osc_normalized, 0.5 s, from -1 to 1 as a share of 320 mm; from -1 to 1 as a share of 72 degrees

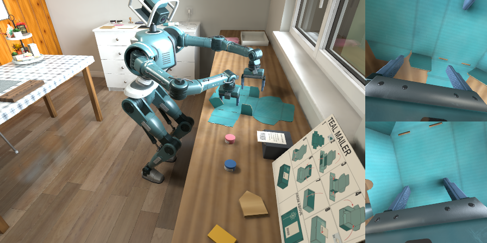R 517 -38 18, 2 38 -93, 100 -3 0, 85. L 626 101 63, 5 1 -100, -100 6 -5, 108. Base. Camera 722 -1252 694, -33 76 -56, 93 37 -4

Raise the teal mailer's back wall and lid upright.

[0.000, 0.000, 0.000, 0.000, 0.000, 0.000, -0.55, -0.091, 0.004, 0.058, 0.007, 0.089, 0.000, -0.97, 0.000, 0.000, 0.000]
